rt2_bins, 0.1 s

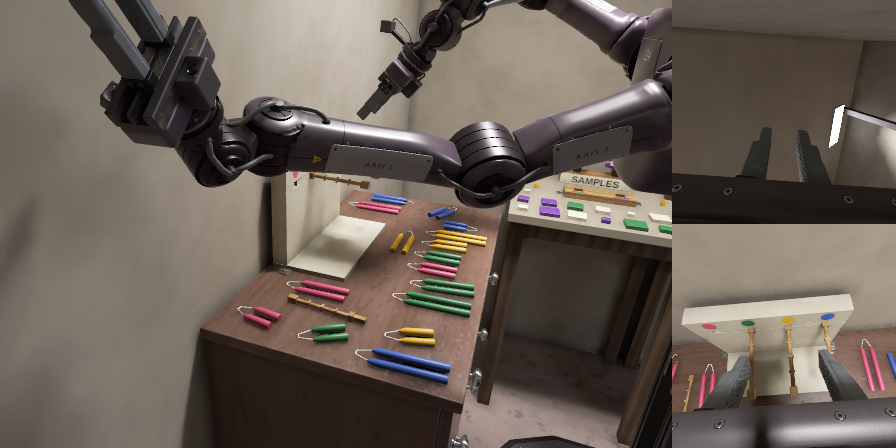R 615 -33 320, 64 1 -77, 1 -100 0, 70. L 600 662 513, -9 68 73, -7 73 -68, 25. Base. Camera 301 953 501, 33 -86 -40, -93 -37 3

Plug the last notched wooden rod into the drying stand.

0 128 128 128 128 128 128 93 133 115 138 142 154 155 197 128 128 128
